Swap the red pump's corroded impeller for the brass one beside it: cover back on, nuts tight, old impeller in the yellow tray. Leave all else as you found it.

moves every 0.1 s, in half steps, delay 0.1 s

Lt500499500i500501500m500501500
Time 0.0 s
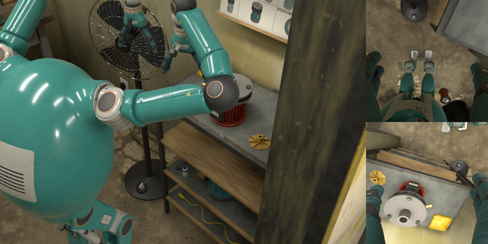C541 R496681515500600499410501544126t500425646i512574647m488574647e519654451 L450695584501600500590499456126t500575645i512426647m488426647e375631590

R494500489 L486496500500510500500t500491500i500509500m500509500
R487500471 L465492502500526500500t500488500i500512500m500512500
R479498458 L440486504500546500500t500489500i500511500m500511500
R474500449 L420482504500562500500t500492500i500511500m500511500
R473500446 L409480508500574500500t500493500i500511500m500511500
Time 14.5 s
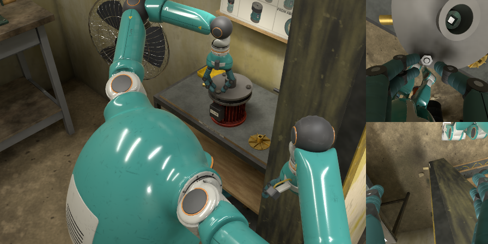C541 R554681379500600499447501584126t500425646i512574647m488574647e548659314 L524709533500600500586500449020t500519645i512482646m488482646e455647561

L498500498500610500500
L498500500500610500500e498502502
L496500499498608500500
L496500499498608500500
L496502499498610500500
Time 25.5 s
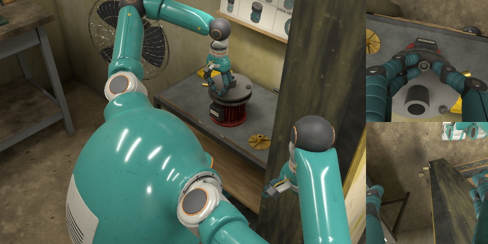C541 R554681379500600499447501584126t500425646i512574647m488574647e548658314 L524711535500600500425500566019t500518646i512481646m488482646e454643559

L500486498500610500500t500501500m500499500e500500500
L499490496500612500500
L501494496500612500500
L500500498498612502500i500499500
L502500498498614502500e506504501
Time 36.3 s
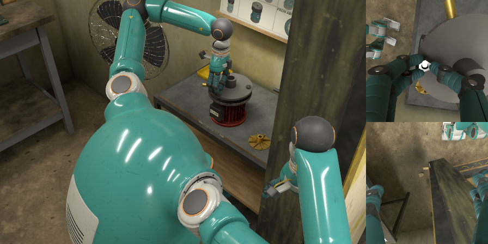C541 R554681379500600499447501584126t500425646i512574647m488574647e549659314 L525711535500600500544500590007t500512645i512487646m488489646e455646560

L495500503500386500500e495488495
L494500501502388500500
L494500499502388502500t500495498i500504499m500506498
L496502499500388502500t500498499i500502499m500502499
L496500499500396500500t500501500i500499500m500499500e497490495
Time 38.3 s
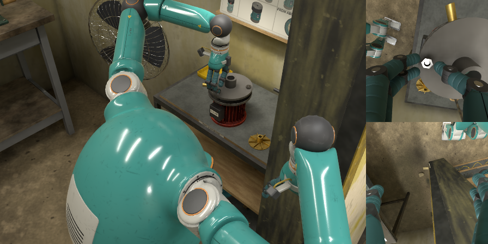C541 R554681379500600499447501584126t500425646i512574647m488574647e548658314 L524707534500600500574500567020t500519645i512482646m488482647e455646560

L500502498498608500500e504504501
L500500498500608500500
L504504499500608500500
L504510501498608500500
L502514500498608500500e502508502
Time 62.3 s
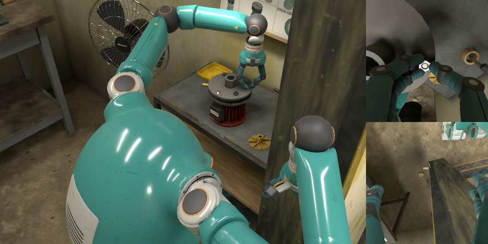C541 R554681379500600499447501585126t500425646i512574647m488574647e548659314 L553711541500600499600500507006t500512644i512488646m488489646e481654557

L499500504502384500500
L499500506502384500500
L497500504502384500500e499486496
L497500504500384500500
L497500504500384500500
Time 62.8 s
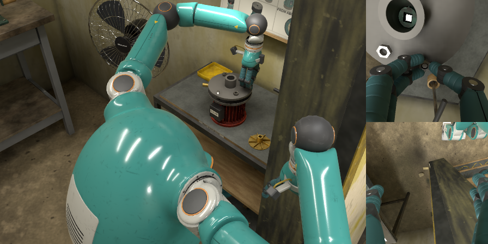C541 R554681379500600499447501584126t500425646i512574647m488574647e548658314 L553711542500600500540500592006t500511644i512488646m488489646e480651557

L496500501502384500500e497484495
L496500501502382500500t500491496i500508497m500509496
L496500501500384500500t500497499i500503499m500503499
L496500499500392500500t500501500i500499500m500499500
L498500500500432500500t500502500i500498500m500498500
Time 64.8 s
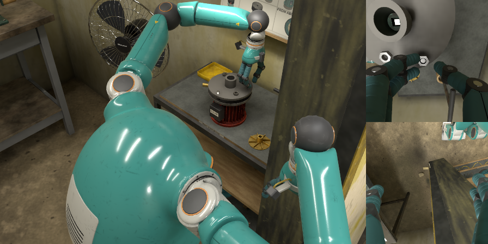C541 R554681379500600499447501585126t500425646i512574647m488574647e548658314 L554708542500600500590500544020t500519646i512482647m488482647e482652557

L500500498498616500500
L501498496498616500500
L499500496500616500500
L498502498500616500500e500506502
L498500498498616500500
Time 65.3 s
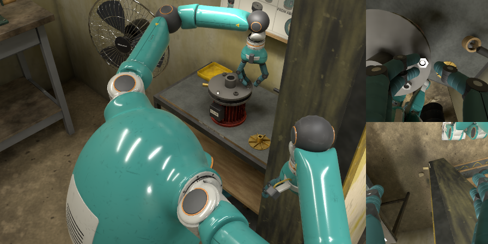C541 R554681379500600499447501584126t500425646i512574647m488574647e548659314 L554708541500600500580500441020t500519646i512482647m488482647e482655557

L496500497498616500500
L496502497500616500500
L498500500500616500500e500506502
L498500500498614500500
L496500501498616500500
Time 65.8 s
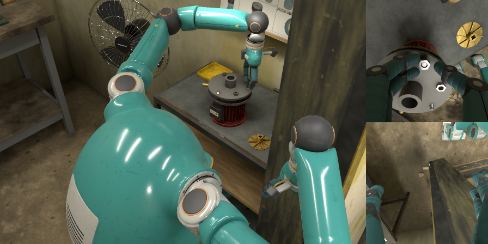C541 R554681379500600499447501584126t500425646i512574647m488574647e548659314 L554708540500600500484500401020t500519646i512482647m488482647e482657558

L491504503500616500500
L491508505500616500500e489508506
L493514505498616500500
L497514504498608500500t500495500i500504500m500505500
L498510502500568500500i500505500m500506500
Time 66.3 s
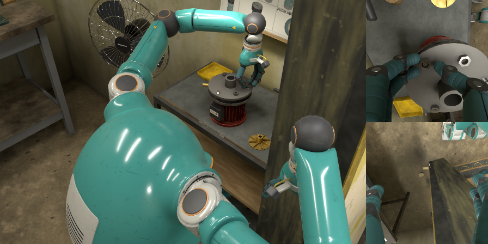C541 R554681379500600499447501584126t500425646i512574647m488574647e548659314 L552711541500600500406500466018t500518646i512483647m488482647e480661560

L500502500500524500500t500495500i500505500m500506500
L500500500t500495500i500502500m500506500
Lt500495500i500500499m500506500
Lt500495498i500505498m500505498
Lt500490495i500510497m500508496
Li500510497
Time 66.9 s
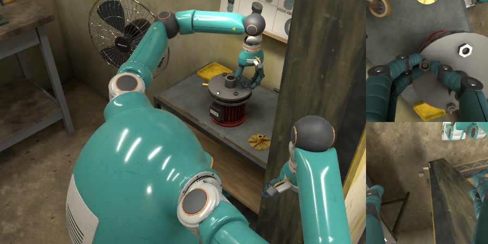C541 R554681379500600499447501584126t500425646i512574647m488574647e548659314 L552711541500600500403500477008t500512646i512486646m488488647e480661560

L500500500500492500500t500489495i500510497m500509496
L500500498500450500500
L500500498502406500500t500489495m500509496
L502500498502388500500e503488496
L502500498500384500500t500488495m500510496
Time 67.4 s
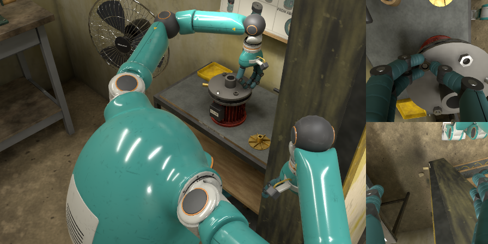C541 R554681379500600499447501585126t500425646i512574647m488574647e548659314 L552711541500600500424500435006t500512645i512488646m488489647e480660560

L502498498500382500500
L504500499500382500500t500486493i500510496m500511495e503484494
L504500501502382500500t500485493i500511496m500512495
L504498501502382500500
L504500503500384500500
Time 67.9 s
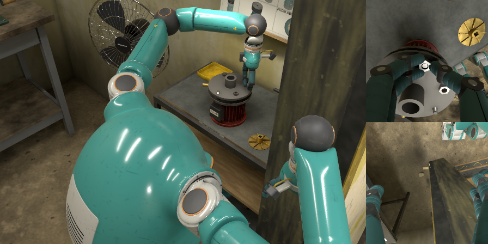C541 R553681379500600499447501584126t500425646i512574647m488574647e548658314 L553711541500600500523500403006t500512645i512488646m488489646e481657558

L504500503500382500500
L504500503502382500500
L503500505502382500500e501488496
L501500504502382500500
L501500504500382500500
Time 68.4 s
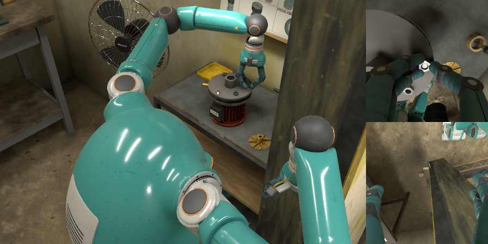C541 R553681379500600499447501584126t500425646i512574647m488574647e548658314 L553711541500600500597500477005t500511645i512488646m488489647e481655558

L499500504500382500500e496488497
L499500504502384500500
L499500504502382500500
L497500504500382500500e494484497
L497500504500382500500
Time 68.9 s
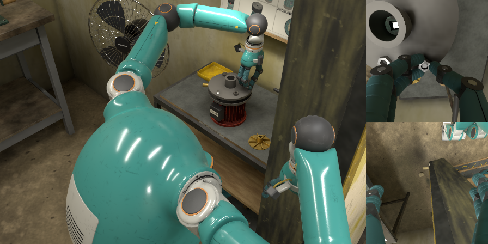C541 R554681379500600499447501584126t500425646i512574647m488574647e548659314 L553711542500600500564500576005t500511645i512488646m488489647e480651557

L498500502502384500500
L496500501502382500500
L496500501502382500500t500489496i500508497m500509497
L496500499502384500500t500496499i500503499m500503499
L498500500500392500500t500501500i500499500m500499500e497482495
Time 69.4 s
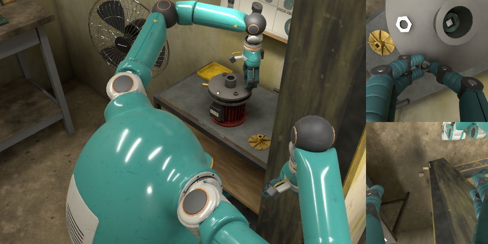C541 R554681379500600499447501585126t500425646i512574647m488574647e548659314 L552711542500600500461500592006t500511645i512488647m488489647e479649556

L498500500500430500500t500502500i500498500m500498500
L500500500500474500500t500503500i500497500m500497500
Lt500504499i500496499m500497499
Lt500505500i500495500m500495500
Li500495500m500495499
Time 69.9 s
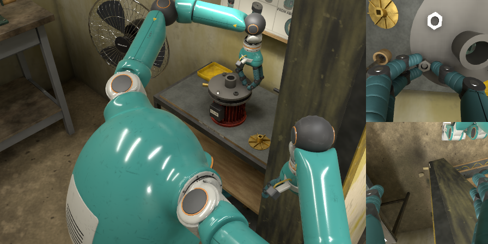C541 R554681379500600499447501584126t500425646i512574647m488574647e548658314 L552711542500600500427500569014t500516645i512483646m488485647e479647555

L500498500500508500500i500497500m500498500
L500492500500548500500i500501500
L502486502500592500500t500501500i500501500
L508488501500612500500
L511490498498616500500
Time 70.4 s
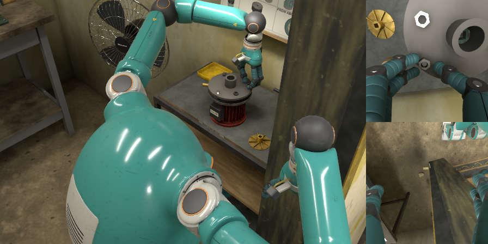C541 R554681379500600499447501584126t500425646i512574647m488574647e548658314 L552709542500600500465500594020t500519645i512481646m488482647e479648556

L509494497498618502500e510510500
L506498499500618500500e506504499
L502500498500616500500
L502500498500616500500
L503502496498616500500
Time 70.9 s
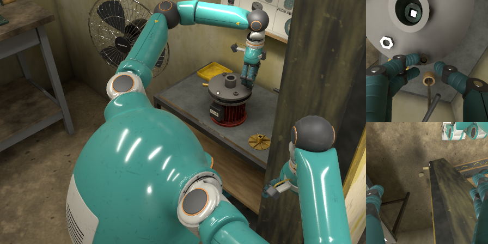C541 R554681379500600499447501585126t500425646i512574647m488574647e548659314 L554708542500600500568500573020t500519645i512481646m488482647e481651556

L501500496498616500500
L500500498500618500500
L501500496500618500500e502504500
L499500496498616500500
L499500496498618500500
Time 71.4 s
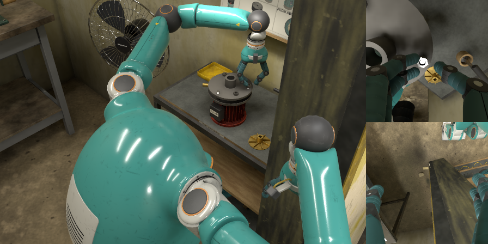C541 R554681379500600499447501584126t500425646i512574647m488574647e548658314 L554708541500600500596500473020t500519645i512481646m488482647e482654557

L498502498500618500500
L498500498498618500500
L496500497498618500500
L496500499500616500500e495506503
L496500501500616500500
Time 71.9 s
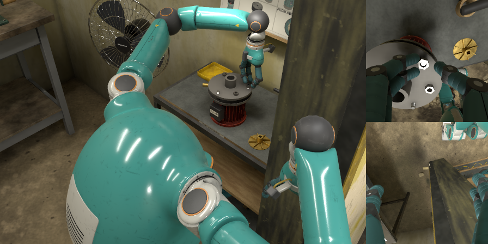C541 R554681379500600499447501584126t500425646i512574647m488574647e548658314 L554708540500600500519500402020t500519645i512481646m488482647e482658558

L496500501498616500500
L493504503498616500500
L491508505500616500500e489508506
L493514503500618500500e493508505
L498516502498610500500t500496500i500504500m500504500e497510504
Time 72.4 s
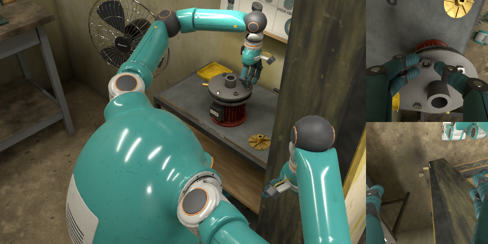C541 R554681379500600499447501584126t500425646i512574647m488574647e548659314 L552709541500600500422500438020t500519645i512481646m488482647e480660560

L500512502498568500500t500495500i500505500m500505500e502510502
L500502502500524500500t500495500i500505500m500505500
Lt500495500i500505500m500505500
Lt500495500i500501500m500505500
Lt500499499i500501499m500501499
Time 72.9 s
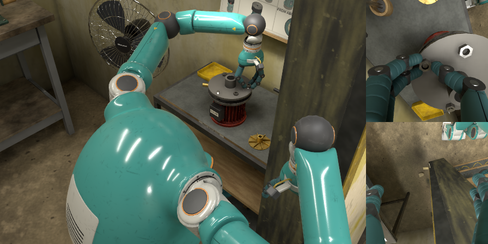C541 R554681379500600499447501585126t500425646i512574647m488574647e548659314 L552711541500600500403500474010t500513646i512485647m488487647e480661560

Lt500494497i500505498m500505498
Lt500489495i500510496m500509496
L500500500500492500500t500490496i500509497m500508497
L500500498500454500500
L500498498500414500500
L502498498502394500500
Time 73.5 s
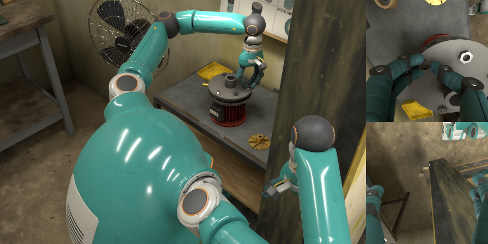C541 R554681379500600499447501584126t500425646i512574647m488574647e548659314 L552711541500600500417500444007t500512645i512487646m488488646e480661560

L502500498502390500500
L502500498500390500500t500490495i500508497m500508497e501486496
L504500499500392500500t500488495i500509497m500509497
L504500501502392500500m500510496
L504498501502388500500t500487494i500510496
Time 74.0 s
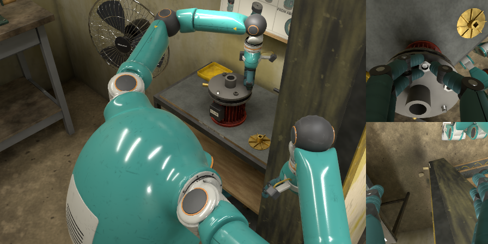C541 R553681379500600499447501584126t500425646i512574647m488574647e548658314 L552711541500600500505500400006t500512645i512488646m488489646e481659559

L504500501500388500500t500486493
L504500503500390500500e501486496
L504500503502390500500t500487494m500510496
L502500502502390500500
L501500504502390500500
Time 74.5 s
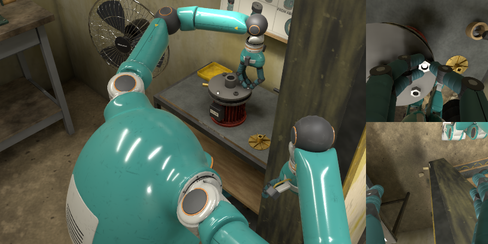C541 R554681379500600499447501585126t500425646i512574647m488574647e548659314 L553711541500600500589500454006t500511645i512488646m488489646e481656558

L501500504502390500500
L501500504502390500500
L499500504500388500500e494484497
L499500504500390498500
L499500504502392500500
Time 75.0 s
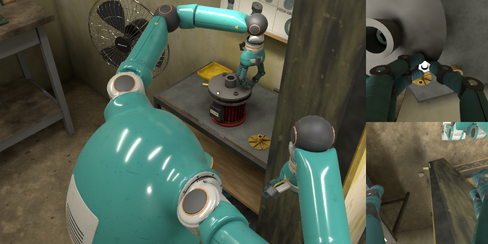C541 R554681379500600499447501584126t500425646i512574647m488574647e548659314 L553711542500600500585500553006t500511645i512488646m488489646e480653557

L497500504502390500500
L497500504502390500500t500490496i500507498m500508497
L498500502500388500500t500497499i500503499m500503499
L498500502500398500500t500501500i500499500m500499500e497484495
L498500502500436500500t500502500i500498500m500498500
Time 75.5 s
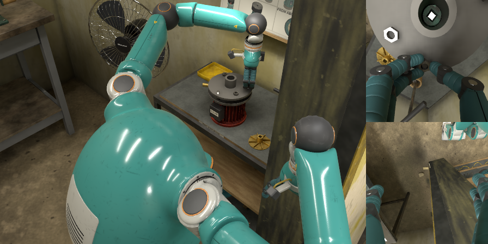C541 R554681379500600499447501584126t500425646i512574647m488574647e548659314 L553711542500600500500500600008t500512645i512487647m488488647e480650557

Lt500503500i500497500m500497500
L500502500500496500500t500504500i500496500m500497500
Lm500497500
hold
L500498500500508500500i500499499
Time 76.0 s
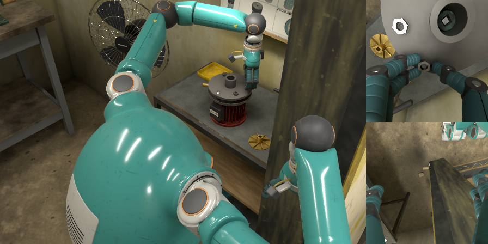C541 R554681379500600499447501584126t500425646i512574647m488574647e548658314 L552711542500600500490500599017t500517645i512482647m488483647e479650557

L502490500500542500500
L502486500500580500500t500501500i500501500m500499500
L502490498500598500500t500502500i500500501
L502498498500600500500
L502508498500600500500
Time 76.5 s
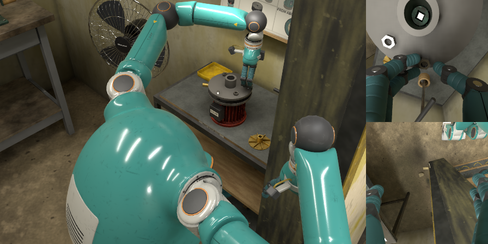C541 R554681379500600499447501584126t500425646i512574647m488574647e548658314 L553709542500600500555500583019t500518645i512482647m488482647e480652557

L502516498500594500500t500497501i500504500m500505500
L502512498500558500500t500496501i500505500
Lt500495500i500506500m500505500
L500500500500502500500t500494500i500506500m500500499
Lt500494500i500506500
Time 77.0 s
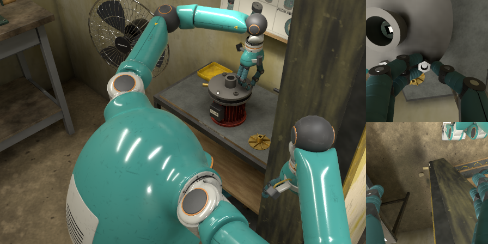C541 R553681379500600499447501584126t500425646i512574647m488574647e548658314 L553711542500600500586500551010t500513646i512486647m488485647e480654558

Lt500499500i500507499
Li500508499
Lt500497499i500504498
Lt500491497i500507497m500504499
Lt500485494i500511495m500508497
L500500500500494500500t500483492i500514494m500511496
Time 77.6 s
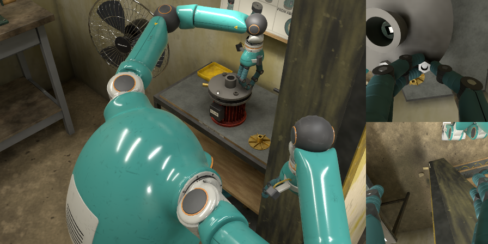C541 R554681379500600499447501584126t500425646i512574647m488574647e548658314 L553711542500600500586500551007t500511646i512489648m488485646e480654558

L500500500500458500500t500486494i500513495m500509497e501488496
L498498500500418500500t500489496i500511496m500507498
L498498502500398500500t500489495
L498500500500396500500
L498500500500396500500
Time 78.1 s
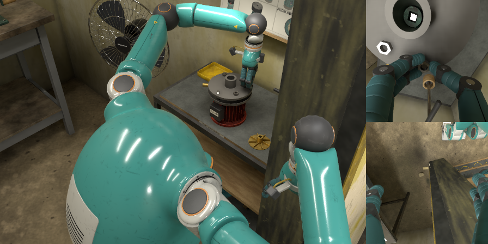C541 R553681379500600499447501584126t500425646i512574647m488574647e548659314 L553711542500600500532500595006t500510646i512489648m488486646e480652557

L498500500500396500500i500511495m500508497
L498500500502396500500t500487494i500513495m500509497e497484495
L498500500502402500500t500486493i500514494m500510496
L500500500500440500500t500485493
L500500500500478500500
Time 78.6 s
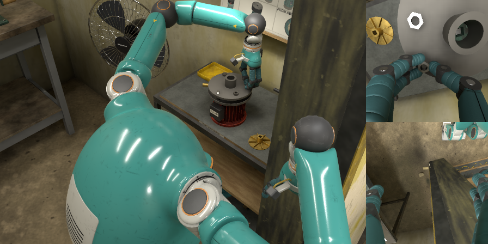C541 R553681379500600499447501584126t500425646i512574647m488574647e548659314 L552711542500600500450500587005t500510646i512489648m488486646e479649556

hold
L502500500
L502498500t500490495i500511495m500506498
L502490500t500489495m500507498
L502478502t500487494i500512495m500508497
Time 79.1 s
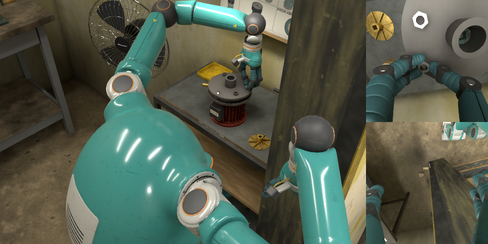C541 R553681379500600499447501584126t500425646i512574647m488574647e548659314 L552710542500600500449500586006t500510646i512489647m488486646e479649556

L496474510500496500500t500488495i500511496m500507498
L490474521500490500500t500489496i500510496
L480484547500478500500t500489495
L471498570500468500500
L475518561500472502500
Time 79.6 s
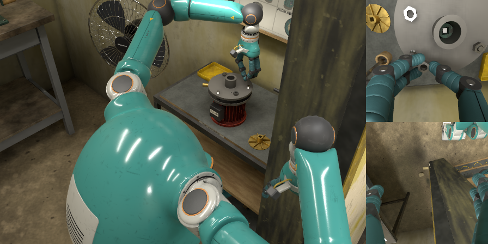C541 R554681379500600499447501584126t500425646i512574647m488574647e548659314 L548705552500600500436500577006t500510646i512489648m488486646e474648558

L486532536500482500500
L495532515
L499524504t500492497i500508497m500506498
L500512500t500497499i500503499m500502499
Lt500501500i500499500m500499500
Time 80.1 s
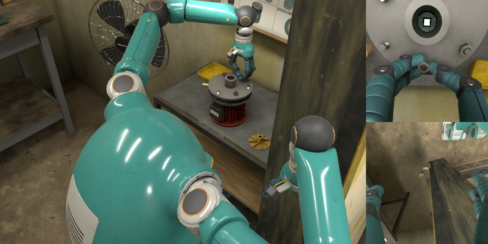C541 R554681379500600499447501585126t500425646i512574647m488574647e548659314 L546711557501600500430501571007t500511646i512489647m488485646e472651559

Lt500502499i500497500m500498500
Lt500503499i500496500m500496500
Lt500504500i500495500m500495500
Lt500511500i500488500m500490500
Lt500512500i500487500m500490500
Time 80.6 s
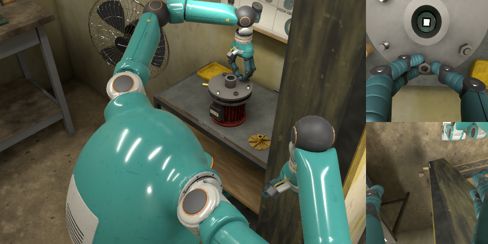C541 R554681379500600499447501584126t500425646i512574647m488574647e548659314 L546712557501600500430500572017t500516645i512485646m488480646e472651559

Lt500511500i500489500m500491500
Li500492500m500493500
Lt500501500i500499500m500499500
Lt500492498i500506499m500506499
Lt500486496i500511498m500511498
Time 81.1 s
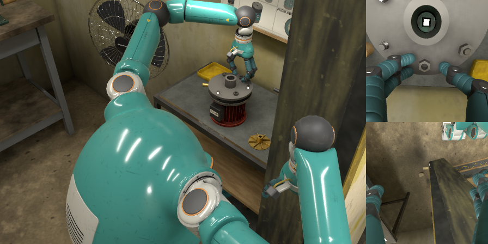C541 R554681379500600499447501584126t500425646i512574647m488574647e548659314 L546712557501600500430500572032t500524645i512476646m488473646e472651559

Lt500484495i500512497m500512497
Li500509498m500509498
Lt500508503i500495502m500498502
Lt500513505m500495503
Lt500513505m500495503
